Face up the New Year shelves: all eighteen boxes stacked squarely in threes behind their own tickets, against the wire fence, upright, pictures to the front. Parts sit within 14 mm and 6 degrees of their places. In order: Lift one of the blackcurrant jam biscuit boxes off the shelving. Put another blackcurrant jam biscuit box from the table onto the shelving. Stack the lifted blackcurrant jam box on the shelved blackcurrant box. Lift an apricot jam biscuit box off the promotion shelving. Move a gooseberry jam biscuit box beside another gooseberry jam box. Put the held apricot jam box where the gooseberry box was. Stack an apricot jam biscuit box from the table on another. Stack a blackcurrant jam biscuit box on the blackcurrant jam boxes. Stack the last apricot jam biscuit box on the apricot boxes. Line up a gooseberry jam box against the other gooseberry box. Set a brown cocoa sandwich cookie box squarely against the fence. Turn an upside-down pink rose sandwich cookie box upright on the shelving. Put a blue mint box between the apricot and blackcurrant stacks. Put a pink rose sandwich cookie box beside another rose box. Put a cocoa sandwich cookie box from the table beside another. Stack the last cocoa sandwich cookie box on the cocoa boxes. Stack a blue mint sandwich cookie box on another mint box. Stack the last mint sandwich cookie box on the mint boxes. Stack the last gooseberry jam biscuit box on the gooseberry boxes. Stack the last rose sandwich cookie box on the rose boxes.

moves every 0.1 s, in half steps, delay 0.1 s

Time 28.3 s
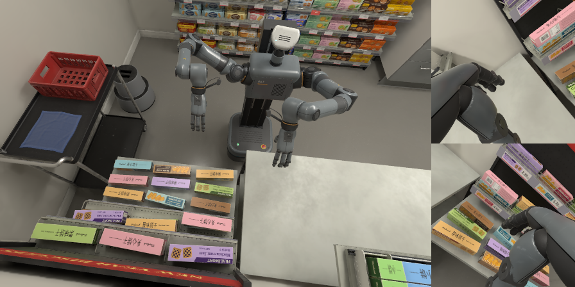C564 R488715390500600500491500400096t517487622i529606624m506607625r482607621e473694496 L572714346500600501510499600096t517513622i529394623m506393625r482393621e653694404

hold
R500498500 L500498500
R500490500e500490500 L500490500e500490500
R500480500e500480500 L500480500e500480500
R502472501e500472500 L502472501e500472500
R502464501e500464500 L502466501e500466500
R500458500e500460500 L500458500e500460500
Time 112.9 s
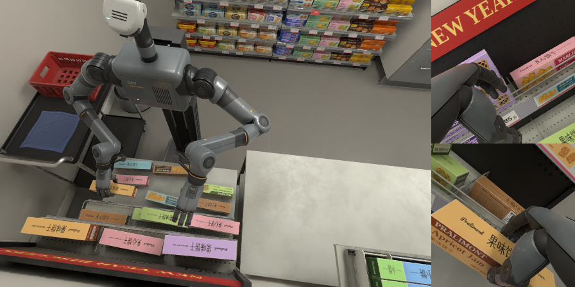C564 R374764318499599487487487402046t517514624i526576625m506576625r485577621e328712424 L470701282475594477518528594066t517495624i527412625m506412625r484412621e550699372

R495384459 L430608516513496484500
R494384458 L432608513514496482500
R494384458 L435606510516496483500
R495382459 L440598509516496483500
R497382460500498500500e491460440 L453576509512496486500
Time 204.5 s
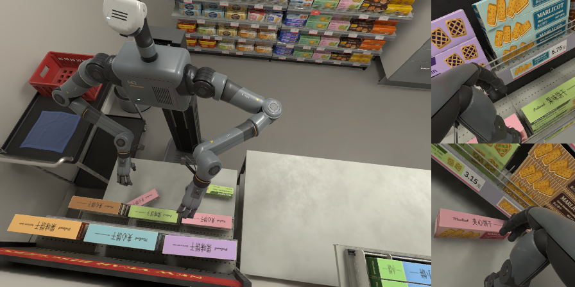C564 R389780339499599487488487402070t516503623i527590625m506590625r484590621e322704418 L474717292467594502523506597066t517495624i527412625m506412625r484412621e560681379

L551604543505498489500
L550600547502498490500
L548600551500498489500
L547602552501496487500
L546602552499496487500
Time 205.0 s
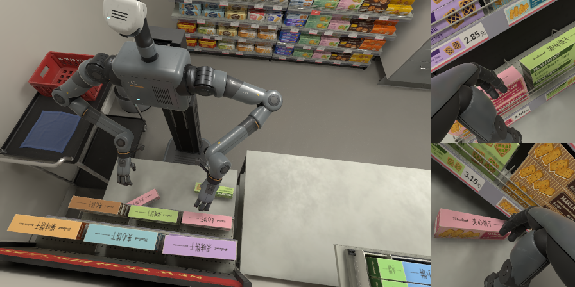C564 R389780339499599487488487402070t516503623i527590625m506590625r484590621e322704418 L488745304476597504522501597066t517495624i527412625m506412625r484412621e563685394

L546602550499496487500
L545602549499496487500
L545604547499496487500
L543600546496496488500
L541592543496496488500e472540551
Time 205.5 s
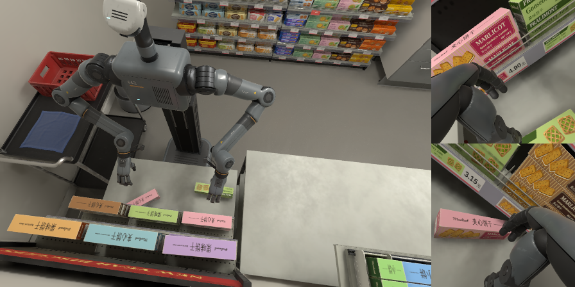C564 R389780339499599487488487402070t516503623i527590625m506590625r484590621e322704417 L501773317487599503518499598066t517495624i527412625m506412625r484412621e559695410

L533572535498496490500
L521548522500498494500
L509524510
hold
hold
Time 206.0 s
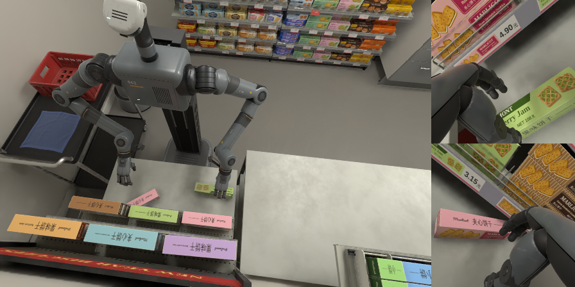C564 R389780339499599487488487402070t516503623i527590625m506590625r484590621e322704417 L508789325495600501516499599066t517495624i527412625m506412625r484412621e554702419

hold
hold
hold
L501498498498498499500
hold
L502500501500500500500
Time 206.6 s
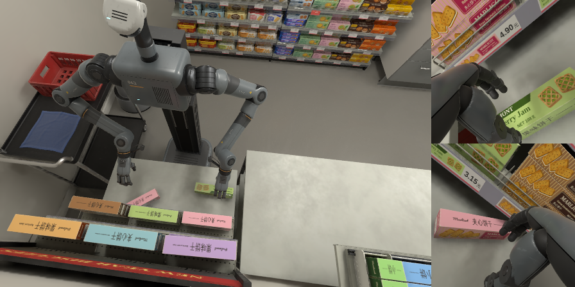C564 R389780339499599487488487402070t516503623i527590625m506590625r484590621e322704418 L508789325495600501515500599066t517495624i527412625m506412625r484412621e554703419

L502500501
hold
R501498498501502498500t500498500i500502500m500502500r500502500 L500502500
R505492493509506495500t500497500i500503500m500503500r500503500 L499518497
R509484489517510490500 L501536498
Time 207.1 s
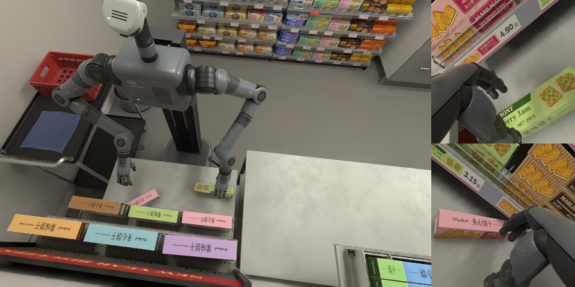C564 R390780339500599488487488402072t516503623i528591625m506591625r483591621e322704417 L508790325495600501515500599066t517495624i527412625m506412625r484412621e554703419

R517472481527518481500 L502546496
R523462475537524474500 L501548498t500499500i500502500m500503500r500503500
R526458474540526471500 L501542498t500493500i499508500m500508500r501509500
R525460476541526469500e503488447 L500534500t500489500i499511500m500512500r501512500
R526462478540526467500 L499520502t500489500i499511500m500512500r501512500
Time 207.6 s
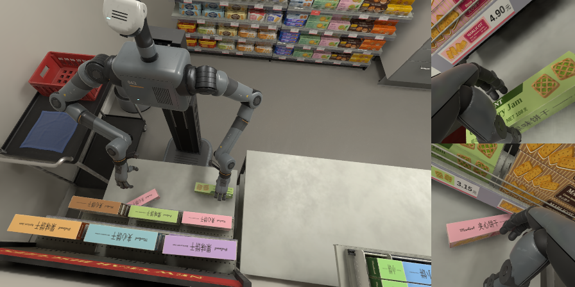C564 R395772334521597516469522407076t516501623i528592625m506593625r483593621e323703409 L509801324495600501515500599057t517491624i527417625m506417625r484418621e549710418

R526462478539526464500 Lt500490500i500505500m500505500r500505500
R526466480537526463500 Lt500499500i500501500m500500499r500501500
R527470483538524462500 Lt501492499i500503499m500500499r500501500
R527474487535522458500 Lt501487498i500507499m500503499
R528478490533522457500 Lt501485498i499508499
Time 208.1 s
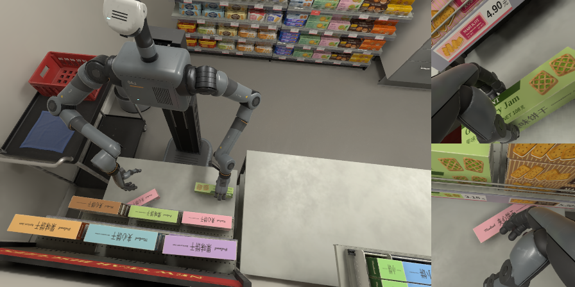C564 R404762330557573538465563430076t516501623i528592625m506593625r483593621e324702399 L509803324495600501515500599048t517487624i526423625m506422624r485423621e548711418

R528482494533520457500 Lt501484498i499510499m500507500r500503500
R528484496530516458500 L500496500t501484498i499510499
R523488497523512466500 L500480500499500502500m500506499
R518492499514508478500 L501460498500500504500r500503499
R508498501507504488500 L502440501501500507500
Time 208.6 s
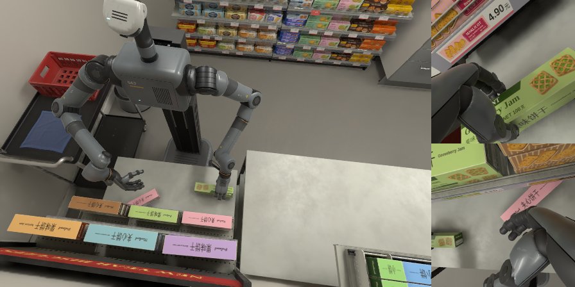C564 R412756328583538542483587454076t516501623i528592625m506593625r483593621e327705398 L509800324494600501515500599045t517486624i526424625m506424625r485424621e548710419

L497426501501502507500
R499500502 L471422501497514503500
L438424502491526501500e525462487
L410434503486532496500e512484481
L392444505485534494500
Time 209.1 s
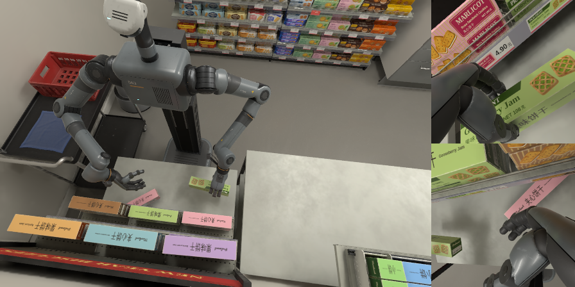C564 R413756329584534542486589456076t516501623i528592625m506593625r483593621e328706398 L500781324491600498528505596045t517486624i526424625m506424625r485424621e556699417

L384450503487534495500
L384454503489532495500
L381454504487532495500
L381454504487530495500
L381454504489530495500
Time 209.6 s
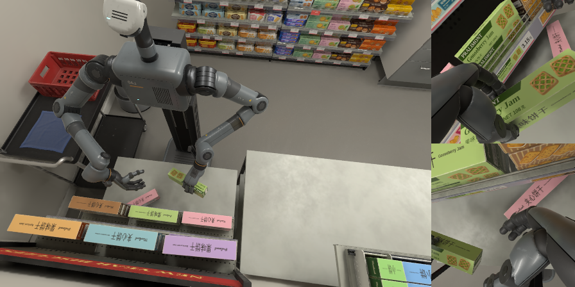C564 R413756329584534542486589456076t516501623i528592625m506593625r483593621e328706398 L469768325495599487556513582045t517486624i526424625m506424625r485424621e554705408

L383454505488530497500
L387456507488528497500
L395456508489526495500e455536431
L419464507493522497500
L448476504494514500500
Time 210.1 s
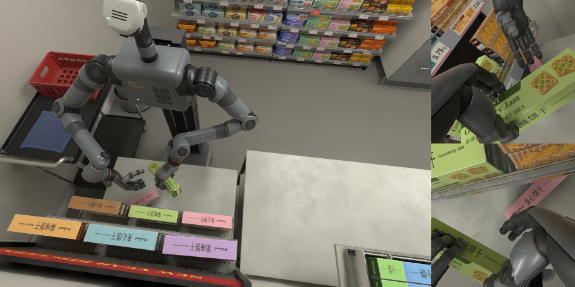C564 R413756329584534542486589456076t516501623i528592625m506593625r483593621e328706398 L439756327496597477575518563045t517486624i526424625m506424625r485424621e543717391

L475488503497508501500
hold
hold
hold
hold
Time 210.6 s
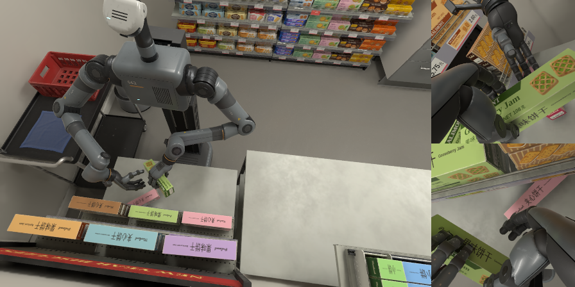C564 R413756329584534542486589456076t516501623i528592625m506593625r483593621e328706398 L434754327494597476579519559045t517486624i526424625m506424625r485424621e539719386

hold
R515504511500502506500
R532508522496502514500
R541512526496502514500
R542516524t500503500i500497500m500497500r500497500
R537518520498500504500t500509500i499491500m500492500r501491500
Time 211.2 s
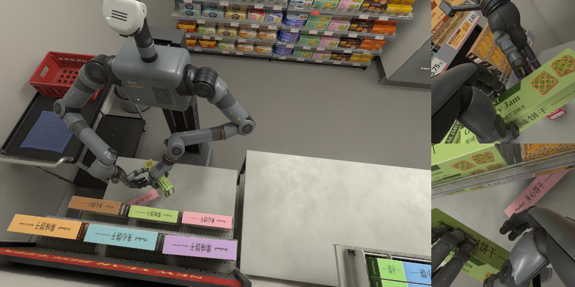C564 R418758332582541540479587455076t516501623i528592625m506593625r483593621e329707398 L434754327494597476578519559045t517486624i526424625m506424625r485424621e539719386

R531516515t500512500i499487500m500488500r501487500
R516508509t500512500i499488500m500488500r501488500
R505502504t500511500i499488500m500488500r501488500
Rt500510500i500502500m500495500r500495500
Rt500502500i500499500m500500499r500500501 Lt500487498i500507499m500504499r500501500
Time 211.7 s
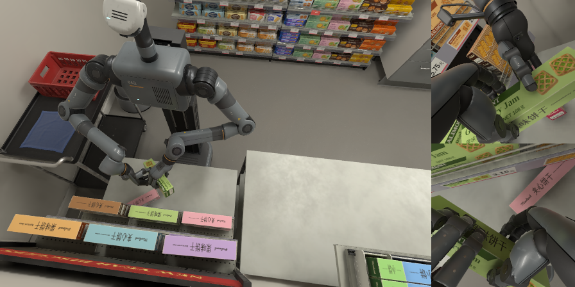C564 R424761336581543540477586454051t516512624i527580625m506579625r485579621e331710398 L434754327494597476578519559045t517486624i526424625m506424625r485424621e539719386

Rt501509499i500496499m500500499r500499500 L500502500t500496500i500502500m500501500
Rt501514498i499490499m500497499 L500504500t500501500i500499500m500499500r500499500
Rt501515498m500495499 L501502503i500498500
Rt501516498i499489499m500493499 L501498503t500501500i500498500m500498500r500498500
Ri499488499r500497499 L501496503t500501500i500498500m500497500r500497500
